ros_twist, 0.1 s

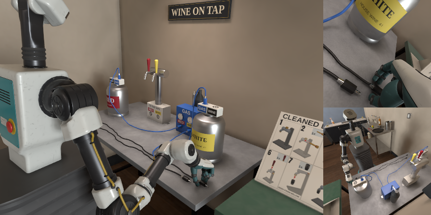R 458 -368 756, 5 -10 -99, 98 -17 6, 29, tips 15 25 124, 23 69 125, 7 68 126, -10 40 66, -21 39 60. Base. Camera -306 -753 1363, 75 59 -32, 62 -79 1

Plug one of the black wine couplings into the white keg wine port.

twist: {linear: {x: 0.000, y: 0.000, z: 0.000}, angular: {x: 0.00, y: 0.00, z: 0.00}}
gripper: {position: 0.017}
thumb: {thumb_x: 0.008, thumb_y: 0.064, thumb_z: -0.020}
index: {index_x: 0.000, index_y: -0.025, index_z: -0.010}
middle: {middle_x: 0.000, middle_y: -0.025, middle_z: -0.012}
ring: {ring_x: 0.001, ring_y: -0.001, ring_z: -0.025}
little: {little_x: 0.000, little_y: -0.001, little_z: -0.027}
cmd_vel: {linear: {x: 0.000, y: 0.000}, angular: {z: 0.00}}
